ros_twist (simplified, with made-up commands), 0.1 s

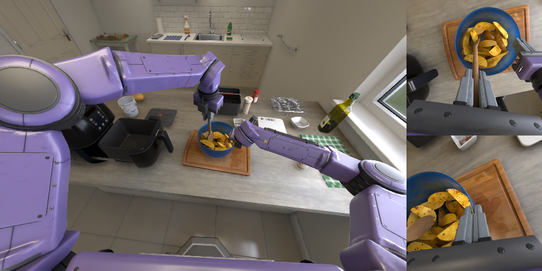R 573 -145 119, 55 -4 -84, -32 -93 -17, 5. L 557 1 276, 19 -2 -98, -49 -87 -7, 11. Base. Head 2 48. Camera 129 4 641, 67 3 -74, 4 -100 0

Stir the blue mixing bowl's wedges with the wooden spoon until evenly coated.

right_twist: {linear: {x: 0.000, y: 0.000, z: 0.000}, angular: {x: 0.00, y: 0.00, z: 0.00}}
right_gripper: {position: 0.003}
left_twist: {linear: {x: -0.057, y: -0.071, z: -0.003}, angular: {x: -0.30, y: 0.25, z: -0.02}}
left_gripper: {position: 0.000}
cmd_vel: {linear: {x: 0.000, y: 0.000}, angular: {z: 0.00}}
head: {pan: 0.00, tilt: 0.00}
